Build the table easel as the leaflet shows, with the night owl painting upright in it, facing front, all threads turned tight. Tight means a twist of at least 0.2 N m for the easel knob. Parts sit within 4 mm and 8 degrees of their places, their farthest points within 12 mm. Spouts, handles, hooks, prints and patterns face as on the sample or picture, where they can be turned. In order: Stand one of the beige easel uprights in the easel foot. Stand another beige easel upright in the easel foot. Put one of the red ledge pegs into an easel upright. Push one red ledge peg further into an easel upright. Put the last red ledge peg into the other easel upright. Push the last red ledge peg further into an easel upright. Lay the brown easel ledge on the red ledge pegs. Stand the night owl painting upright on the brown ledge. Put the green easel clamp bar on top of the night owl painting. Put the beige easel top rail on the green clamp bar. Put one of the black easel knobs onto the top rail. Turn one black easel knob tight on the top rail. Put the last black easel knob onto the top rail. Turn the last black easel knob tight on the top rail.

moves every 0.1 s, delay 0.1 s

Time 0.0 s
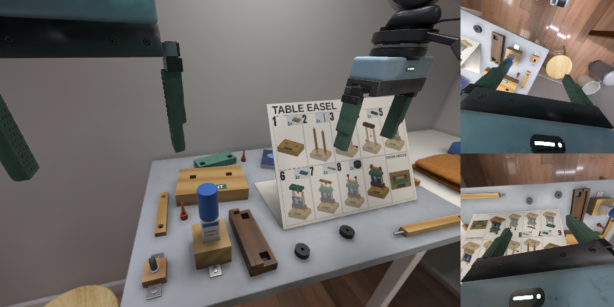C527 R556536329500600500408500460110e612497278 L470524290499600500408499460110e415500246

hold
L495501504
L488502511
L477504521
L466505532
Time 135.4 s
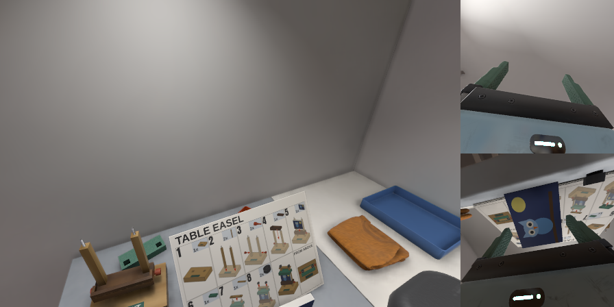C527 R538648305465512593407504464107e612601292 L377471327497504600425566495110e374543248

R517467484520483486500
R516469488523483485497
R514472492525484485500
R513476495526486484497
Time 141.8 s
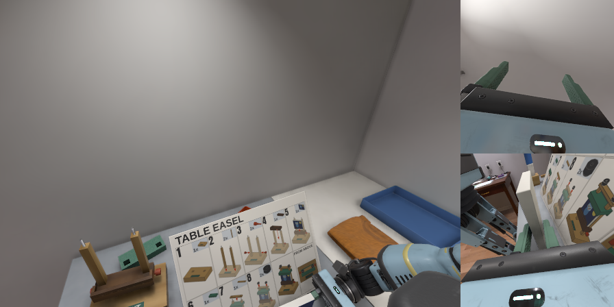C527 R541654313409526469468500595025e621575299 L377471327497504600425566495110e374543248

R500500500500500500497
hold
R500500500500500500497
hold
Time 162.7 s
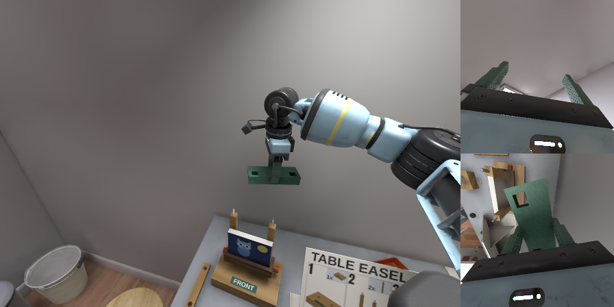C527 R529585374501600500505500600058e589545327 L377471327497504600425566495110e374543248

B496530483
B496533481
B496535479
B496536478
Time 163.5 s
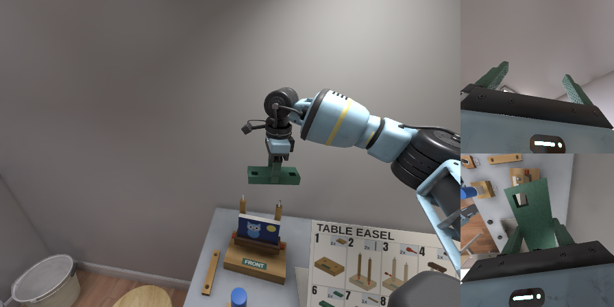C527 R529585374501600500505500600058e589545327 L377471327497504600425566495110e374543248

B496537478
B496535479
B496533480
B496531482
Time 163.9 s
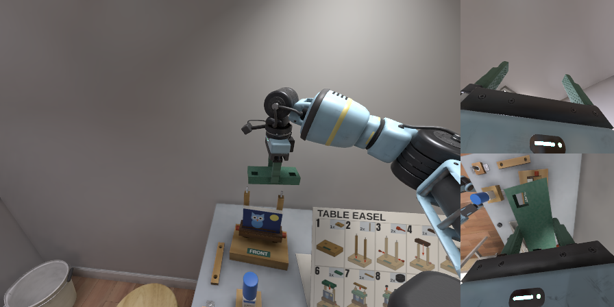C527 R529585374501600500505500600058e589545327 L377471327497504600425566495110e374543248

R501500500 B496528484
B497525486
B497521487
B498517490
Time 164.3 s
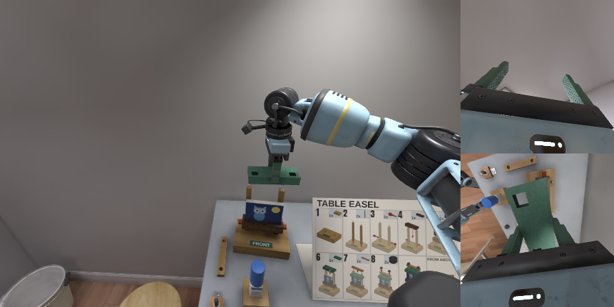C527 R529585374501600500505500600058e589545327 L377471327497504600425566495110e374543249

B499512493
B499508495
hold
hold
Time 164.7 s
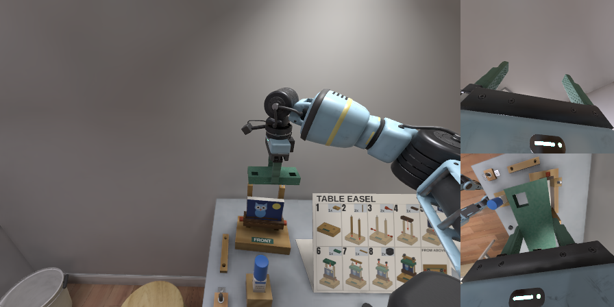C527 R529585374501600500505500600058e589545327 L377471327497504600425566495110e375543248

hold
hold
hold
hold
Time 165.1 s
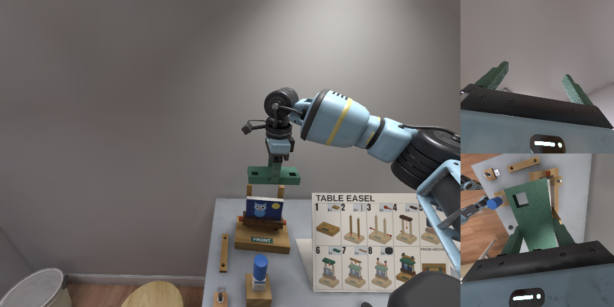C527 R529585374501600500505500600058e589545327 L377471327497504600425566495110e374543248

hold
hold
R500500501500505500500
R500501501500511500500
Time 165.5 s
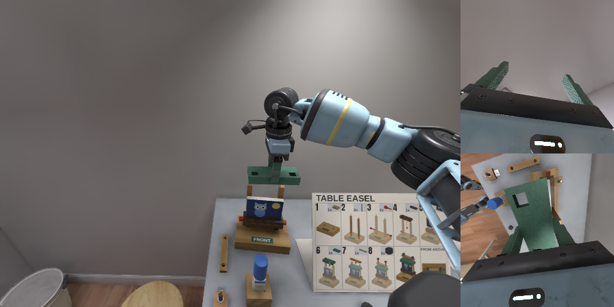C527 R529585374501600500505500600058e589545327 L377471327497504600425566495110e374543248

R500502502500519500500
R500502503500525500500
R500502504500529500500
R500502505500531500500
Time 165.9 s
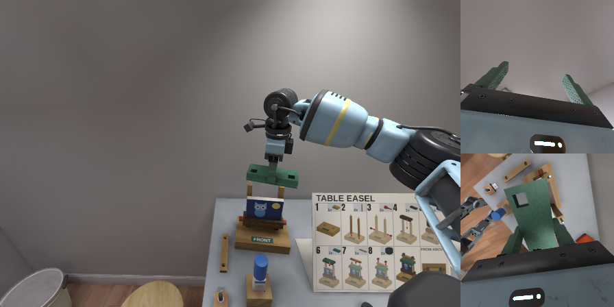C527 R529586375501600500535500594058e588545327 L377471327497504600425566495110e374543248

R500503504500532500500
R499503504500532500500
R499502504500532501500
R500502504500531501500
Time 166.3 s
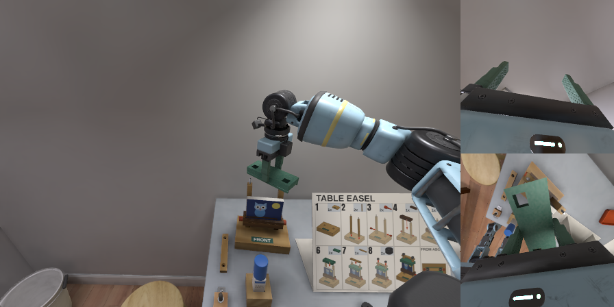C527 R529587377501600500575499567058e587546328 L377471327497504600425566495110e374543248

R500502504500531500500
R500502504500532500500e497497501
R499502504500532500500
R499502504500531500500
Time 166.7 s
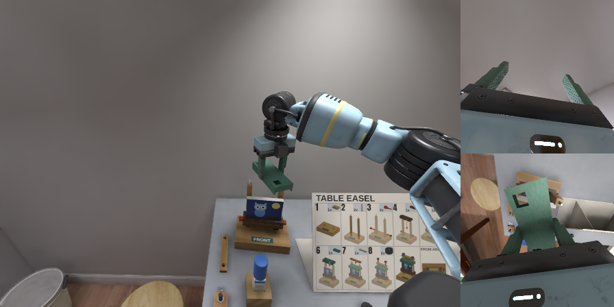C527 R529588379500600500597500525058e586546328 L377471327497504600425566495110e374543248

R500504504500531500500
R500503504500532500500
R500502504500532500500
R500502504500532500500
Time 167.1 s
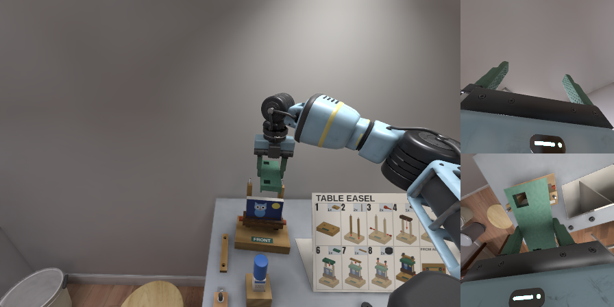C527 R529590380500600500598500478058e585546328 L377471327497504600425566495110e374543248

R500502504500531500500
R500502504500532500500
R500502505500532500500
R499503505500532500500
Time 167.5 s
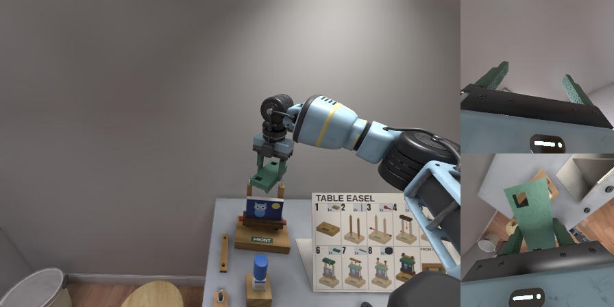C527 R529591382500600500577500436058e584547329 L377471327497504600425566495110e374543248

R499503504500531500500e497498501
R500503504500531500500e498497501
R500502504500531501500
R500502504500532501500
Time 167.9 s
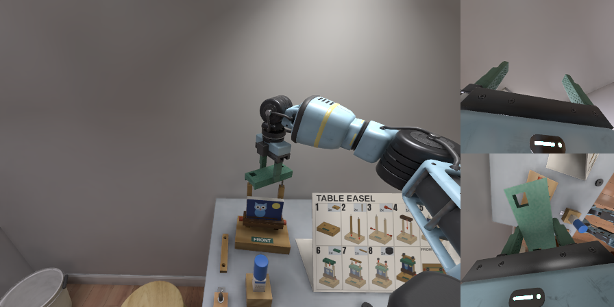C527 R529592384500600500539500408058e583546329 L377471327497504600425566495110e374543248

R500501504500531500500
R500502503499528500500
R499502502499521500500
R499501502500514500500
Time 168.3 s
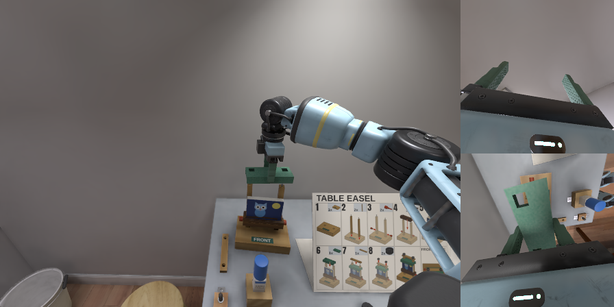C527 R529593385500600500497500400058e582546329 L377471327497504600425566495110e374543248

R500500501500507500500
hold
hold
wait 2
R499503500
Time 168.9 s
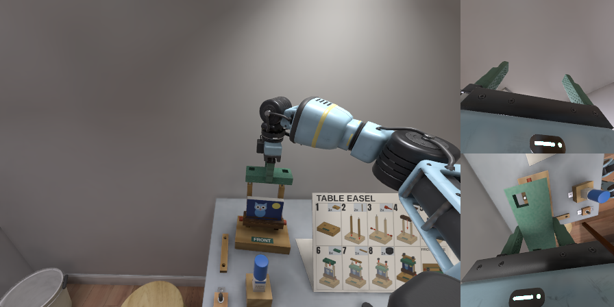C527 R529593386500600500488500401058e581547330 L377471327497504600425566495110e374543248

R499507501
R498512501500501499500
R498514500
R499513500
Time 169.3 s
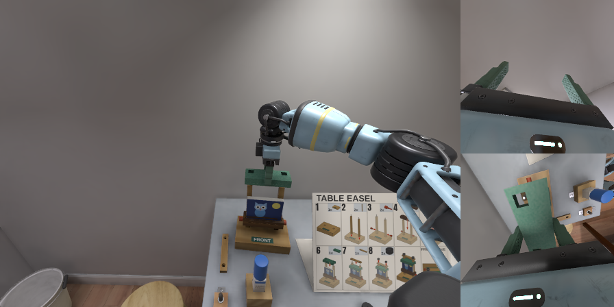C527 R528597386501600500487500401058e581548330 L377471327497504600425566495110e374543248

R501510501
R505507504
R508505506
R506503504
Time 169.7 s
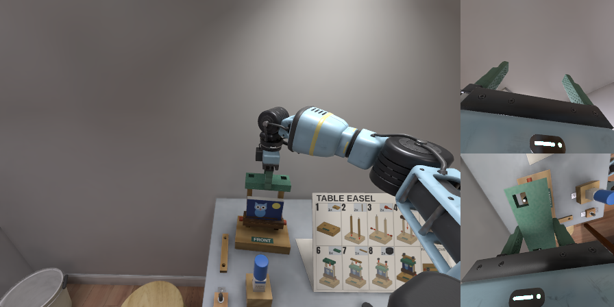C527 R529601387501600500487500401058e581550330 L377471327497504600425566495110e374543248

R501501501
R497501498
R494502495
R495504496
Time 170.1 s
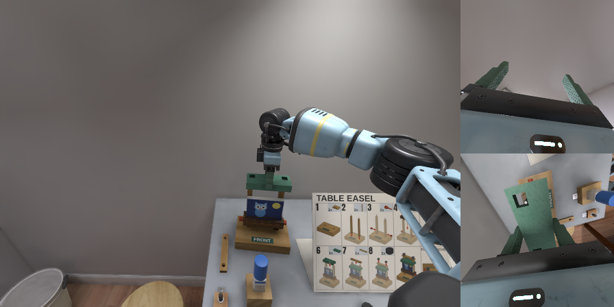C527 R529602387501600500487500401058e581550330 L377471327497504600425566495110e374543248

R498505498
R499505500
R500505500
R500505500
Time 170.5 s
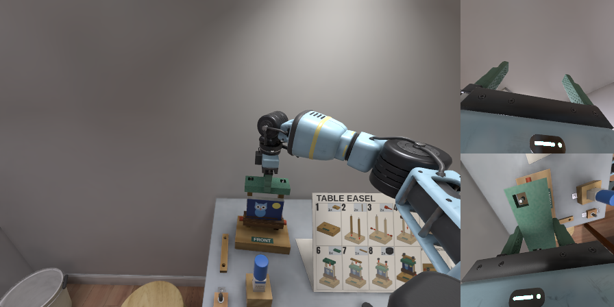C527 R528604386501600500487500401058e581551330 L377471327497504600425566495110e374543248

R500506500
hold
R500501500
hold
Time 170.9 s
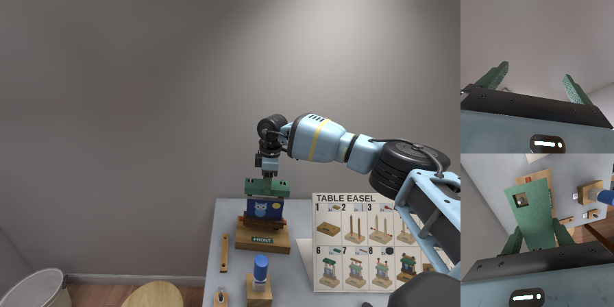C527 R528606386501600500487500401058e581552330 L377471327497504600425566495110e374543248

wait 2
R500506500
R500513499
R500519499
R500519499
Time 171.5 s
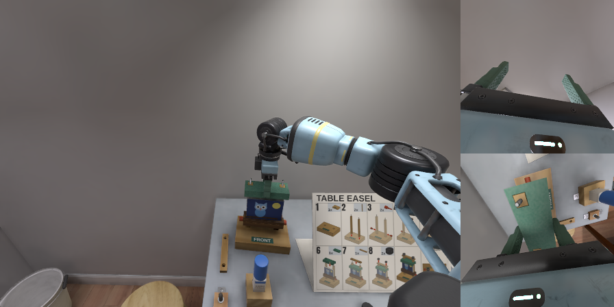C527 R528609386501600500487500401058e581553330 L377471327497504600425566495110e374543248

R500515499
R500508500
hold
hold
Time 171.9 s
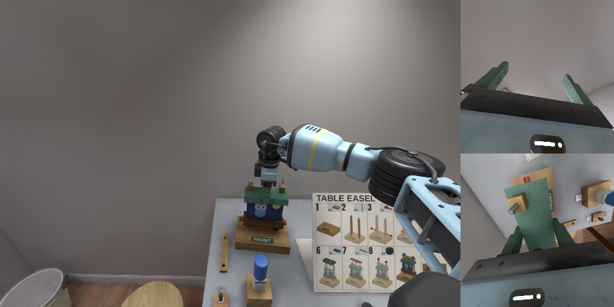C527 R529615386501600500487500401058e581556330 L377471327497504600425566495110e374543248

hold
R500500500500500500515
hold
hold
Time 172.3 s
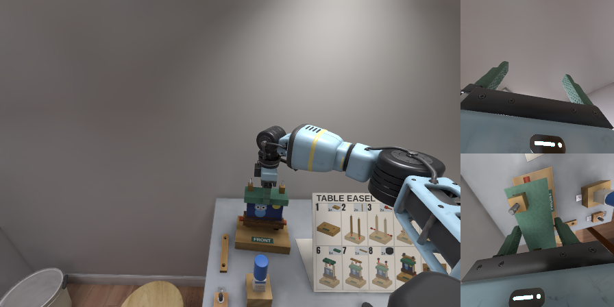C527 R529615386501600500487500401073e581556330 L377471327497504600425566495110e374543248

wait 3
R500495500
R500489498500499500500
R502481492500496500500
R503476485500491499473
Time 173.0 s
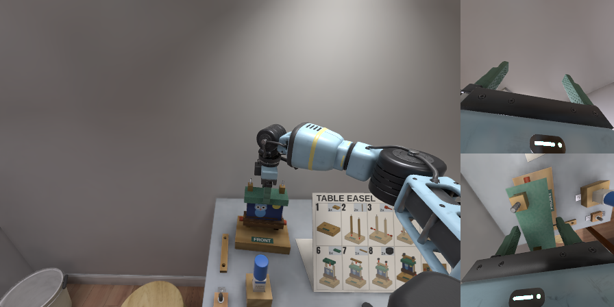C527 R529613386501600500488500401073e582555330 L377471327497504600425566495110e374543248

R499477474499483497500e512486495
R491484464499475496500
R478491462499471496500
R466497466498469497500
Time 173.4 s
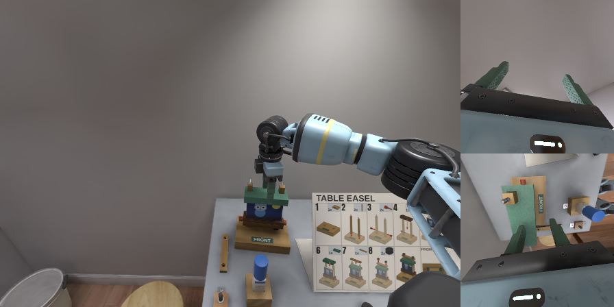C527 R527604375504600500512499401046e586550328 L377471327497504600425566495110e374543248

R456504473497468499500
R452511480497468500500
R452520487498469500500
R455529492499469501500
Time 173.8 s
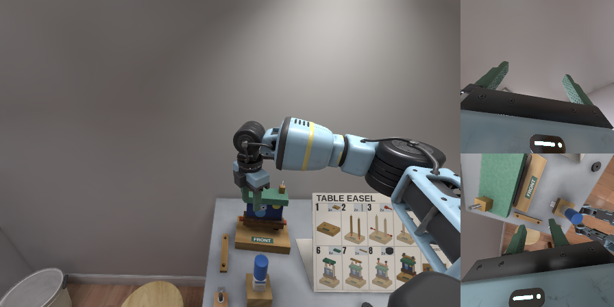C527 R510605363507600499555496417046e577551331 L377471327497504600425566495110e374543248

R463539498499469502500
R470547503499469503500
R479554508499470503500e478523500
R487559511499472503500
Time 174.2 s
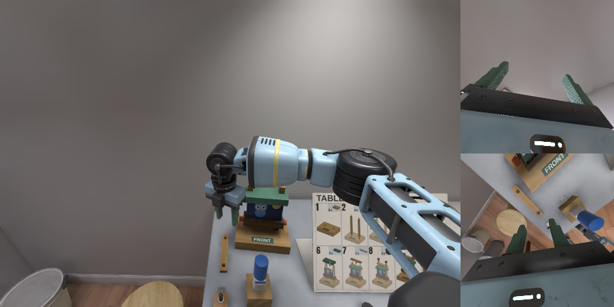C527 R493621362505600500587496451046e563559334 L377471327497504600425566495110e374543248

R496559514500475503500
R503556514500478503500
R506542512501485502500
R506527508501491502500
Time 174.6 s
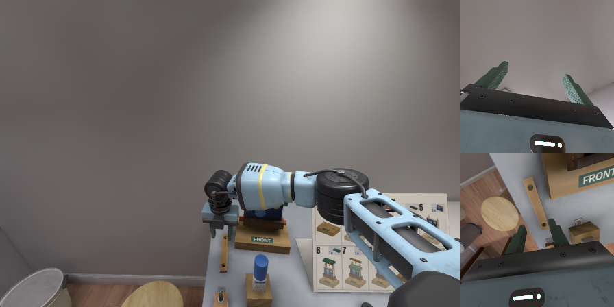C527 R490646367501600499599498488046e556570332 L377471327497504600425566495110e374543248

R503513504501495501500
R502505501
hold
hold
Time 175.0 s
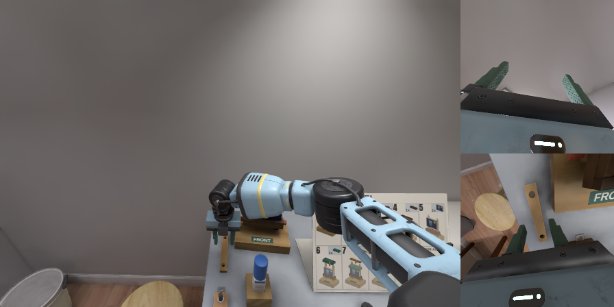C527 R492653369500600500600500497046e555574332 L377471327497504600425566495110e374543248

hold
R500505500
R500511499
R500518499
R501521499
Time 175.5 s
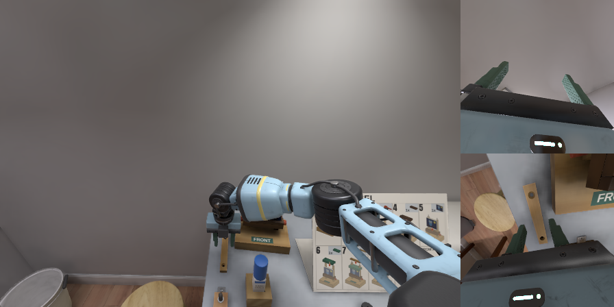C527 R492656368500600500600500497046e555575331 L377471327497504600425566495110e374543248

R500520499
R500516500
R500512500
R500508500
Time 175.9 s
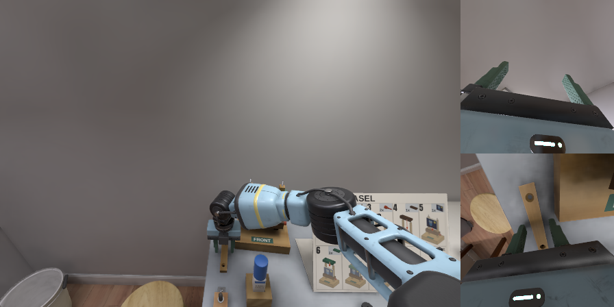C527 R492664368500600500600500497046e553580330 L377471327497504600425566495110e374543248

R500505500
hold
hold
R500500500500499501460
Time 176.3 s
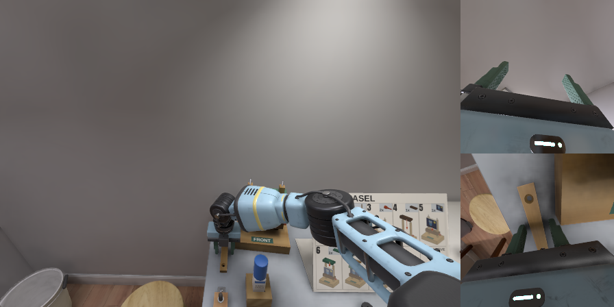C527 R492666368500600500600500497046e552581330 L377471327497504600425566495110e374543248

R500500500500499501460
R500500500500500500462
hold
hold
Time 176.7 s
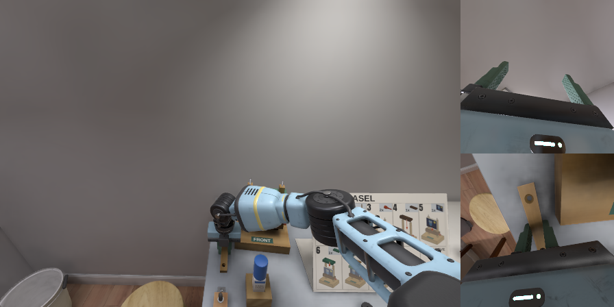C527 R492666368500600500600500497022e552581330 L377471327497504600425566495110e374543248

hold
hold
R500495500
R500487500
R501473498500497500500
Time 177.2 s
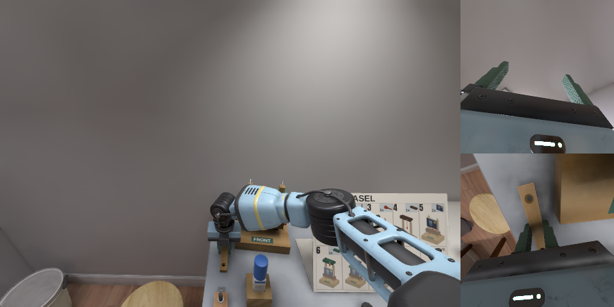C527 R492665368500600500600500497022e553581330 L377471327497504600425566495110e374543248

R503460495499493499500
R507448492498486498500
R511440490498478497500
R516436491497472497500e521464504
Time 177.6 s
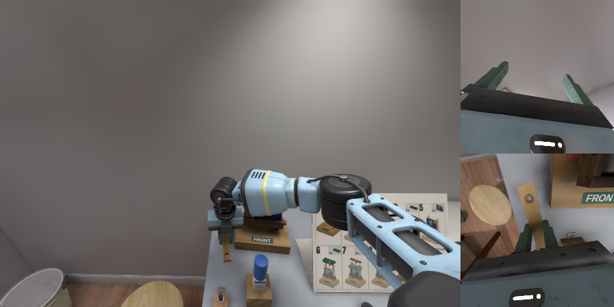C527 R494646366502600499599498513022e559572332 L377471327497504600425566495110e374543248

R521436494497469496500e520464502
R525437500497467497500e521467500
R528439506496466498500e521471498
R531443514496466500500e521474497
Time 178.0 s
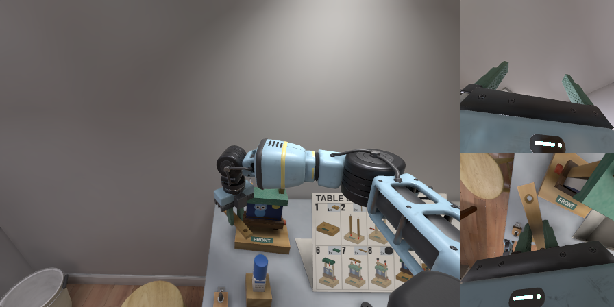C527 R503619365507600498583496556022e568557333 L377472327497504600425566495110e374543248

R533448520497466501500
R534457525499467502500
R534464531500467504500
R531479534501469504500
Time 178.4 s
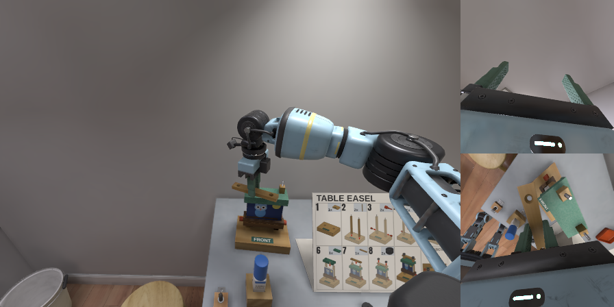C527 R518597374505600497546500589022e577548331 L377471327497504600425566495110e374543248

R528491535502473504500
R520500529502482503500
R512505520501491502500
R505505510
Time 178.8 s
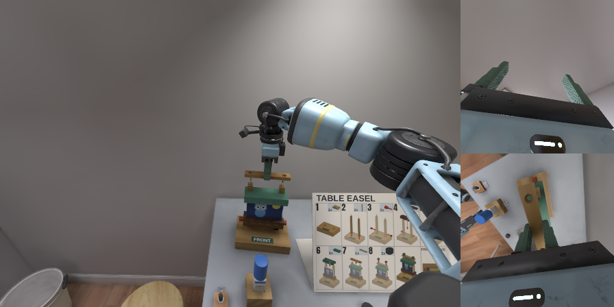C527 R528594387500600500515500599022e580547330 L377471327497504600425566495110e374543248

hold
R500501500
hold
hold
hold
